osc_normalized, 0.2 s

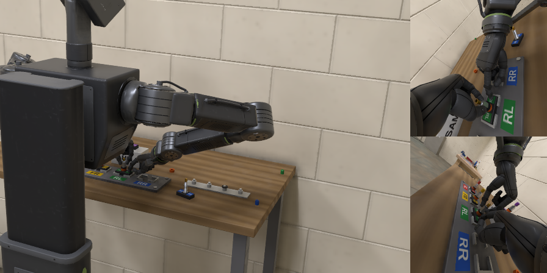R 366 -19 876, 9 20 -98, 41 88 22, 0, tips 27 65 79, 24 92 101, 5 34 54, -8 32 49, -19 31 45. L 378 56 917, 0 0 -100, -75 67 0, 2, tips 11 -29 104, 15 -50 105, 6 -38 58, -9 -35 52, -18 -34 47. Base. Camera -1072 -769 1567, 89 33 -31, 37 -93 5

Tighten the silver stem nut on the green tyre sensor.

[0.000, 0.000, 0.000, 0.000, 0.000, 0.000, 1.00, 0.000, 0.000, 0.000, 0.000, 0.000, 0.000, 0.000, 0.000, 0.000, 0.000, 0.000, 0.000, 0.000, 0.000, 0.000, 0.000, 0.000, 0.000, 0.000, 0.000, 0.000, 0.99, -0.001, -0.010, -0.004, 0.000, 0.000, 0.000, 0.000, 0.000, 0.000, 0.000, 0.000, 0.000, 0.000, 0.000, 0.000, 0.000, 0.000, 0.000]
